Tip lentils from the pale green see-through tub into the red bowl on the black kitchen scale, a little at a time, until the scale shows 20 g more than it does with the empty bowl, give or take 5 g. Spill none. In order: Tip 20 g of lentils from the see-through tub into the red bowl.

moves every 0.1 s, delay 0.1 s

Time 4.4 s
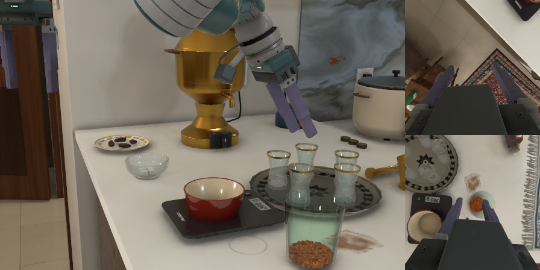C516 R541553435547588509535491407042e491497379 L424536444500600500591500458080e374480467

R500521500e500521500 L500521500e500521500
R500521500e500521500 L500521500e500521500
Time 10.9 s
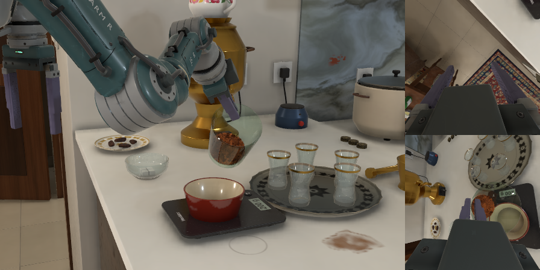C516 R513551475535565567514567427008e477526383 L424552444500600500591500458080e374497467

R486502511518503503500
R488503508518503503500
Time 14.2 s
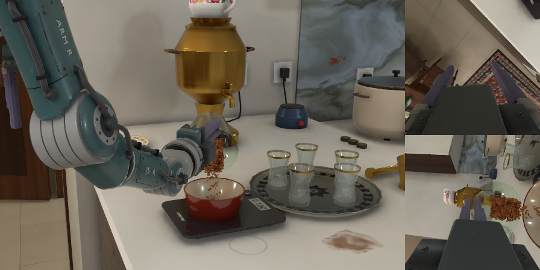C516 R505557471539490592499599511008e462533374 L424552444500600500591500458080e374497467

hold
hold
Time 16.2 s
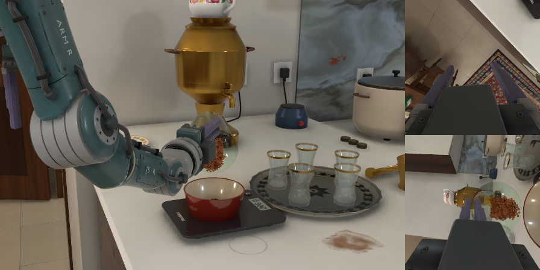C516 R505557471539490592499599511008e462533374 L424552444500600500591500458080e374497467

R502500489
R502500481
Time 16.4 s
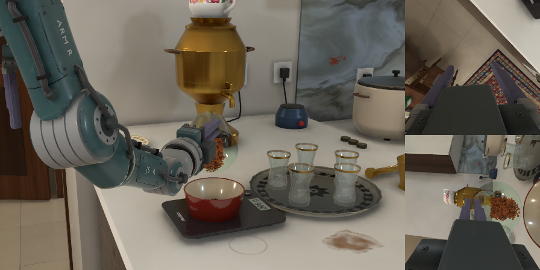C516 R505557471539490592499599511008e462533372 L424552444500600500591500458080e374497467

R501500493
R499499514
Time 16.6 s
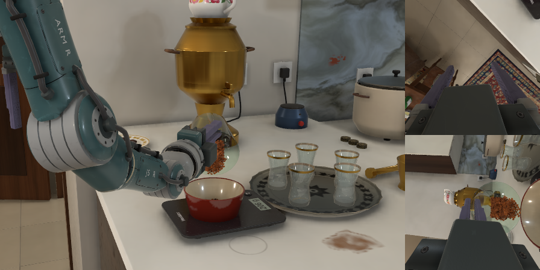C516 R506557466539490592499599511008e462533370 L424552443500600500591500458080e374497467

R498498517
hold
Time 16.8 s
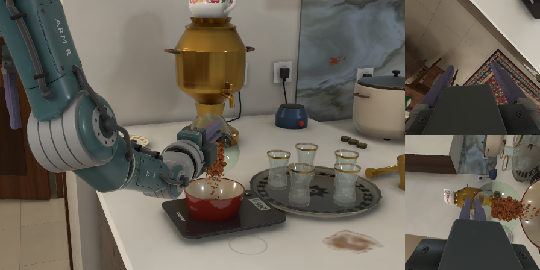C516 R505557470539489592499599512008e462533374 L424552444500600500591500458080e374497467

R500500500
hold
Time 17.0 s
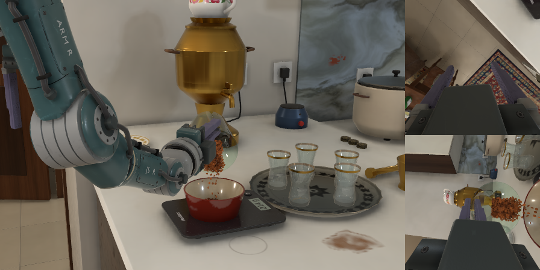C516 R505557471539490592499599511008e462533374 L424552444500600500591500458080e374497467

hold
hold
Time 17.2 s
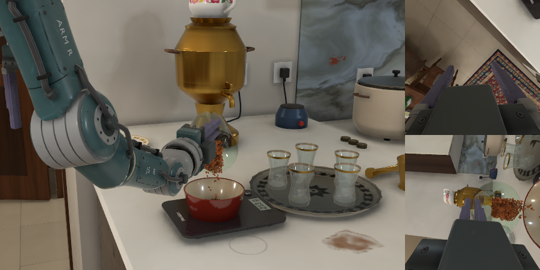C516 R505557471539490592499599511008e462533374 L424552444500600500591500458080e374497467

hold
hold
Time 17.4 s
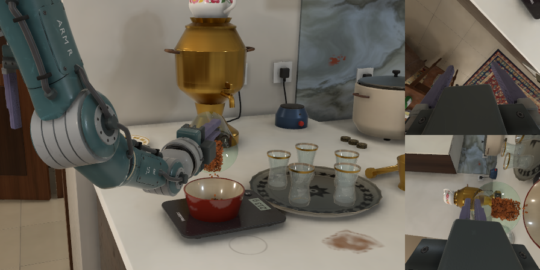C516 R505557471539490592499599511008e462533374 L424552444500600500591500458080e374497467

hold
hold
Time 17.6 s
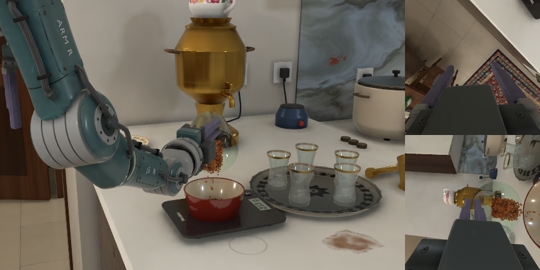C516 R505557471539490592499599511008e462533374 L424552444500600500591500458080e374497467

hold
hold
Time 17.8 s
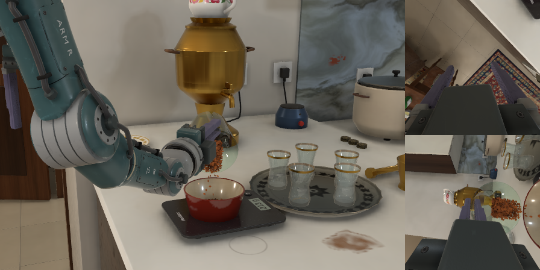C516 R505557471539490592499599511008e462533374 L424552444500600500591500458080e374497467

hold
hold
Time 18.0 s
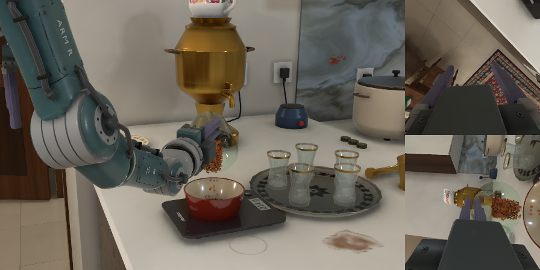C516 R505557471539490592499599511008e462533374 L424552444500600500591500458080e374497467

hold
hold
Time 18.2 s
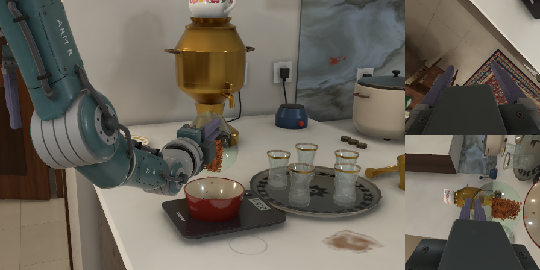C516 R505557471539490592499599511008e462533374 L424552444500600500591500458080e374497467

hold
hold
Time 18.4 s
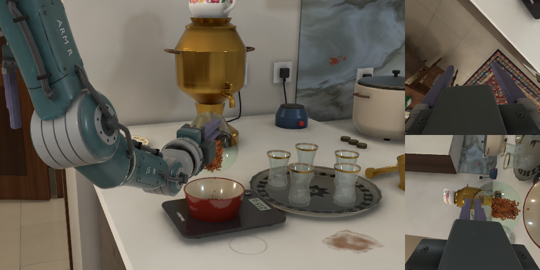C516 R505557471539490592499599511008e462533374 L424552444500600500591500458080e374497467

hold
hold
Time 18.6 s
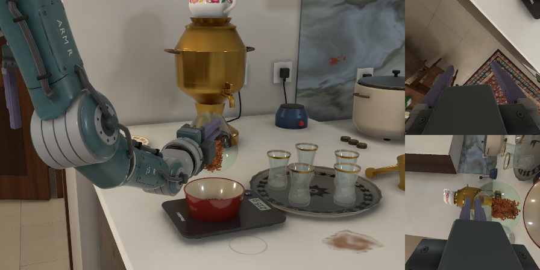C516 R505557471539490592499599511008e462533374 L424552444500600500591500458080e374497467

hold
R501500489
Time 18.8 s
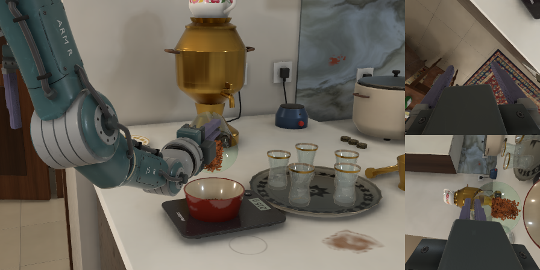C516 R505557471539490592499599511008e462533374 L424552444500600500591500458080e374497467

R502500481500500500500
R501500494
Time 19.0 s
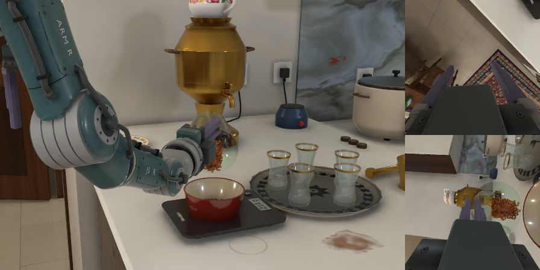C516 R506557468539490592499599511008e462533370 L424552444500600500591500458080e374497467

R499498515
R498498518
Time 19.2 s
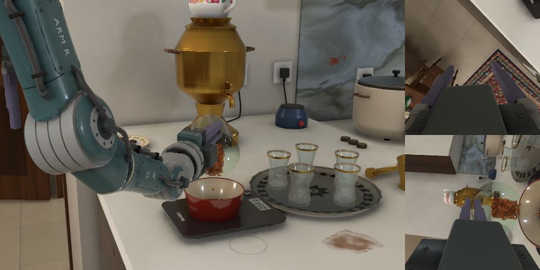C516 R506557468539490592499599511008e462533372 L424552443500600500591500458080e374497467

hold
hold
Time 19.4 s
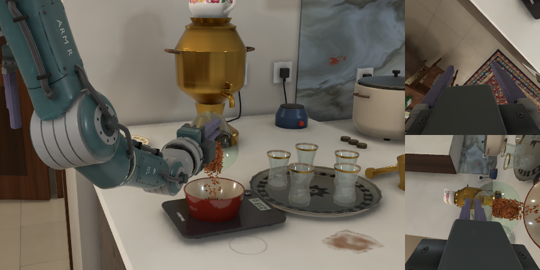C516 R505557471539490592499599511008e462533374 L424552444500600500591500458080e374497467

hold
hold
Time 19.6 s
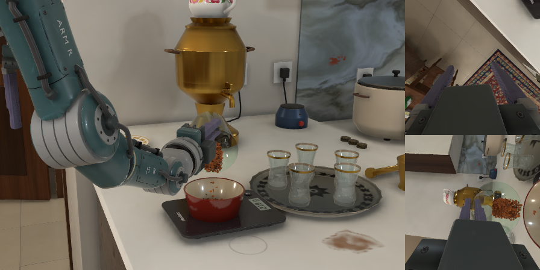C516 R505557471539490592499599511008e462533374 L424552444500600500591500458080e374497467

hold
hold
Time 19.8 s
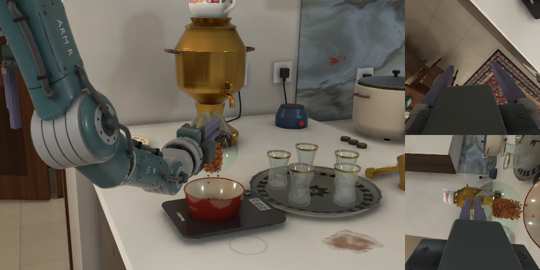C516 R505557471539490592499599511008e462533374 L424552443500600500591500458080e374497467

hold
hold
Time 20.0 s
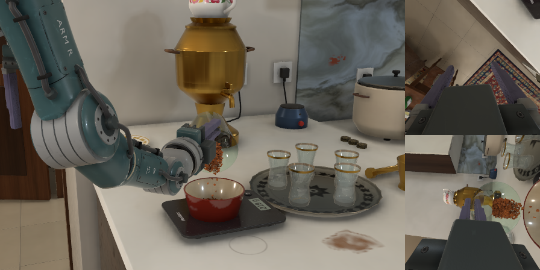C516 R505557471539490592499599511008e462533374 L424552443500600500591500458080e374497467

hold
hold
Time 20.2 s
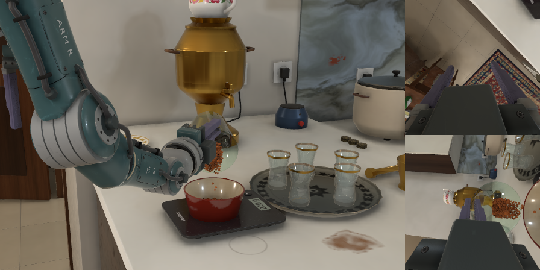C516 R505557471539490592499599511008e462533374 L424552443500600500591500458080e374497467

hold
hold
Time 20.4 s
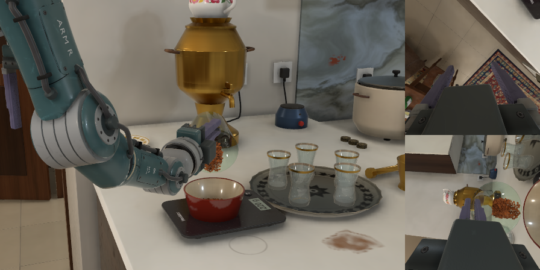C516 R505557471539490592499599511008e462533374 L424552444500600500591500458080e374497467

hold
hold
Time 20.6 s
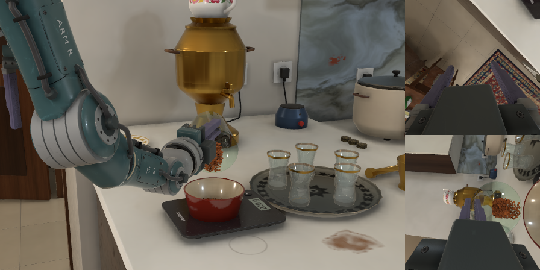C516 R505557471539490592499599511008e462533374 L424552444500600500591500458080e374497467

hold
hold
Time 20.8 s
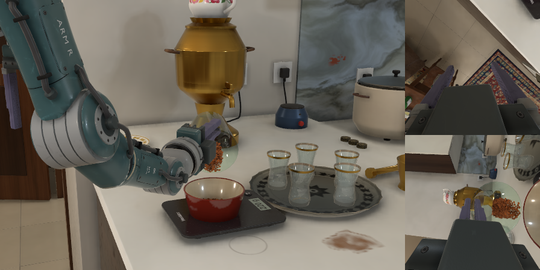C516 R505557471539490592499599511008e462533374 L424552444500600500591500458080e374497467

R500500501499500500500
R500500503497500500500
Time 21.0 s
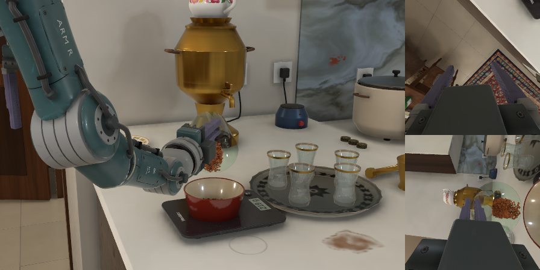C516 R505557471539490592499599511008e462533374 L424552444500600500591500458080e374497467

R500499506493500499500
R499498508490500499500
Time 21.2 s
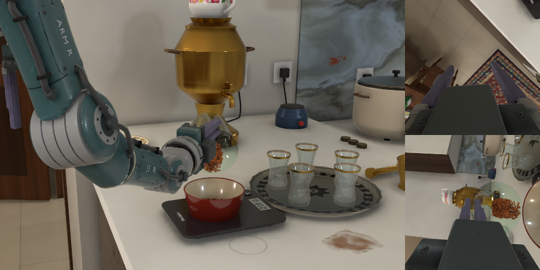C516 R505557472539492592499600509008e462533373 L424552443500600500591500458080e374497467

R498496511487500499500
R499494514484500498500
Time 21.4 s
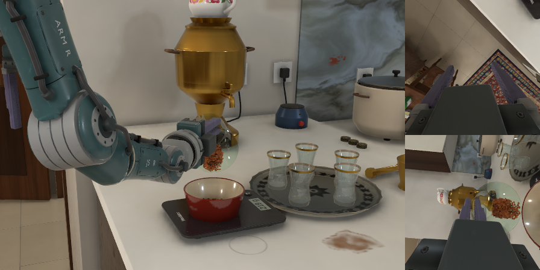C516 R505557474539501592500600498008e460534372 L424552444500600500591500458080e374497467

R499492514483499498500
R500491512482499498500
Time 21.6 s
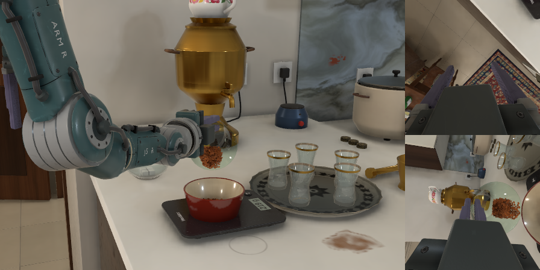C516 R505555477539513591502599485008e459534374 L424552444500600500591500458080e374497467

R503492508482499498500e507498510
R505493504482498498500
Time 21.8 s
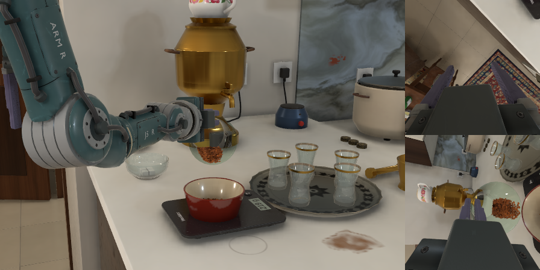C516 R505554479538525589503596472008e460533376 L424552444500600500591500458080e374497467

R509494498482498497500
R511495495482498497500
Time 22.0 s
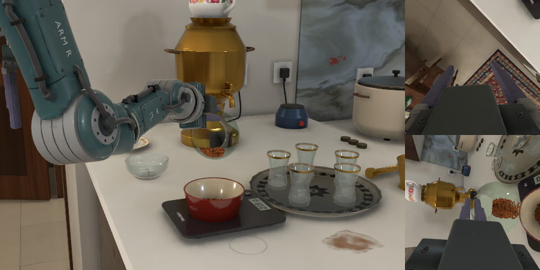C516 R506552480537534586504592462008e462533377 L424552444500600500591500458080e374497467

R514496491482497497500
R515497488482496497500
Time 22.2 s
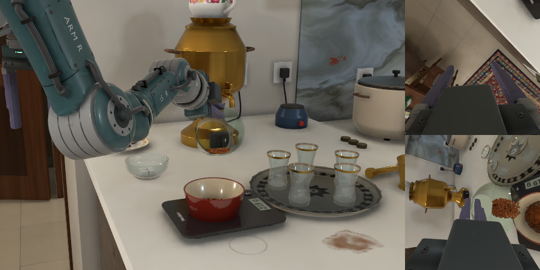C516 R508551479537545581507586450008e467531378 L424552444500600500591500458080e374497467

R517498484482496497500
R518499481482497497500
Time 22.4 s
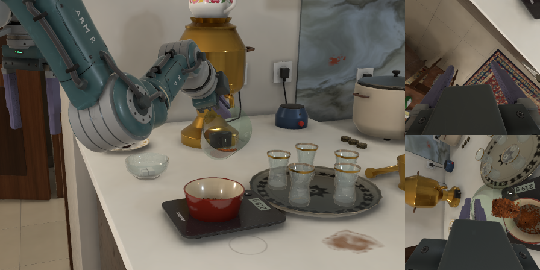C516 R512551475535557574511576436008e475527379 L424552444500600500591500458080e374497467

R520501478482497496500
R521503477482496496500
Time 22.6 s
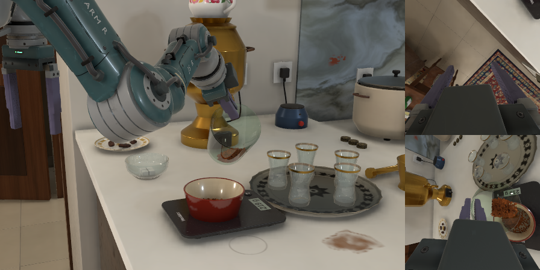C516 R516551471535566566514566427008e480524380 L424552444500600500591500458080e374497467

R522506475482496496500
R522508473482496495500
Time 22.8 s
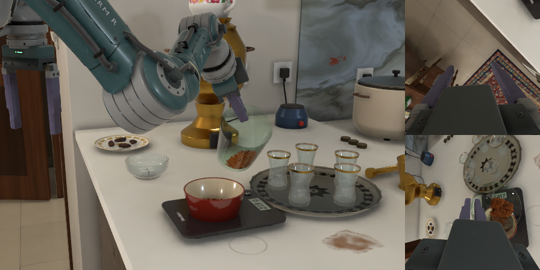C516 R520552466535573558518556419008e484521380 L424552444500600500591500458080e374497467

R521512472482496495500
R521514471482496495500
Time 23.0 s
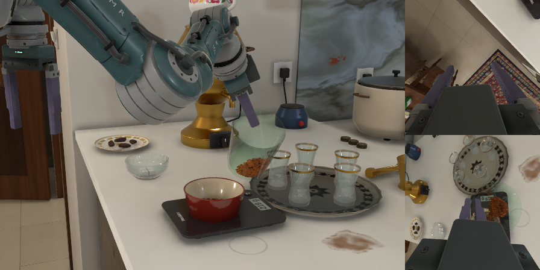C516 R525554460536579549523544413008e487519379 L424552444500600500591500458080e374497467

R521517471482497495500
R521520471482497494500
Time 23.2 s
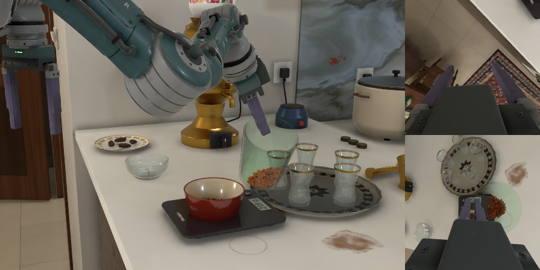C516 R529557454538584539527531409008e489517379 L424552444500600500591500458080e374497467

R521524471482497494500
R521528470482497494500
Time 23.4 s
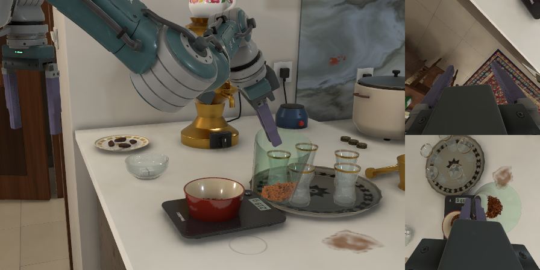C516 R534562448541587529530517406008e490516379 L424552444500600500591500458080e374497467

R520533471484497495500
R518536473486497495500
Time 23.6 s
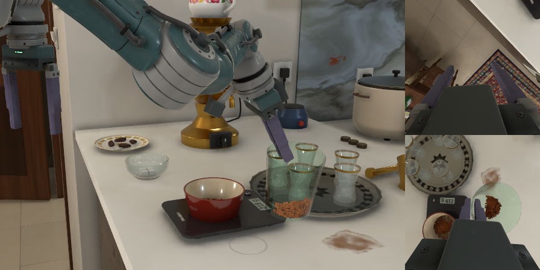C516 R538568441544588519532504405008e490516379 L424552444500600500591500458080e374497467

R511534481490498497500
R505529490495499498500
